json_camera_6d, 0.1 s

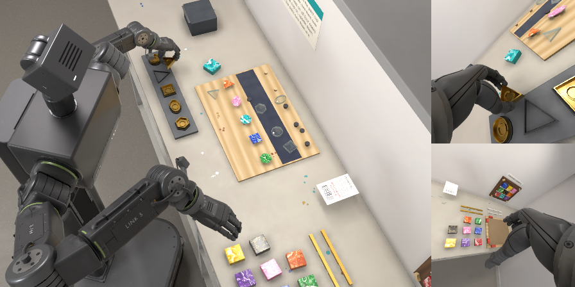R 1 181 1159, 1 52 85, 97 20 -14, 81, tips 13 -10 103, 18 89 104, 3 90 105, -11 90 102, -24 88 86. L -176 -320 1918, 2 51 86, -89 39 -22, 36, tips 13 -14 104, 20 -63 105, 5 -62 105, -8 -35 47, -19 -35 43. Base. Camera 1531, -2 -52 -85
{"right": {"position": [0.001, 0.181, 1.159], "rotation": [0.243, -0.828, 0.506, 0.970, 0.199, -0.139], "gripper": 0.081, "thumb": [0.013, -0.010, 0.103], "index": [0.018, 0.089, 0.104], "middle": [0.003, 0.090, 0.105], "ring": [-0.011, 0.090, 0.102], "little": [-0.024, 0.088, 0.086]}, "left": {"position": [-0.176, -0.320, 1.918], "rotation": [0.448, 0.763, -0.467, -0.894, 0.392, -0.217], "gripper": 0.036, "thumb": [0.013, -0.014, 0.104], "index": [0.020, -0.063, 0.105], "middle": [0.005, -0.062, 0.105], "ring": [-0.008, -0.035, 0.047], "little": [-0.019, -0.035, 0.043]}, "base": [0.000, 0.000, 0.000]}

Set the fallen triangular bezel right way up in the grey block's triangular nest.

{"right": {"position": [0.001, 0.181, 1.159], "rotation": [0.242, -0.828, 0.505, 0.970, 0.200, -0.138], "gripper": 0.081, "thumb": [0.013, -0.010, 0.103], "index": [0.018, 0.089, 0.104], "middle": [0.003, 0.090, 0.105], "ring": [-0.011, 0.090, 0.102], "little": [-0.024, 0.088, 0.086]}, "left": {"position": [-0.197, -0.297, 1.916], "rotation": [0.368, 0.789, -0.492, -0.930, 0.324, -0.176], "gripper": 0.021, "thumb": [0.014, -0.026, 0.103], "index": [0.019, -0.058, 0.104], "middle": [0.005, -0.056, 0.103], "ring": [-0.008, -0.035, 0.048], "little": [-0.018, -0.036, 0.042]}, "base": [0.000, 0.000, 0.000]}
